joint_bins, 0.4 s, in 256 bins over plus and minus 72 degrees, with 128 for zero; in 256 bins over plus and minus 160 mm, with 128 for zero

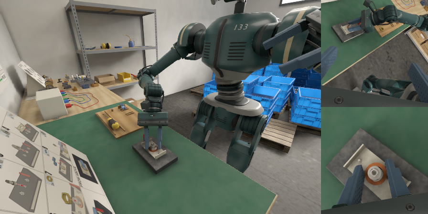R joints 48 31 -70 104 -136 57 18, 484 -11 43, 40 47 -78, 77 -64 0, 33. L joints 8 55 40 140 -61 92 13, 284 230 350, 34 -76 -55, -75 -57 34, 110. Torso joints 460. Base. Camera 716 337 388, -56 -72 -42, -78 63 -3

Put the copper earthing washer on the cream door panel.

128 128 128 128 128 128 128 112 128 128 128 128 128 128 128 255 128 128 128 128
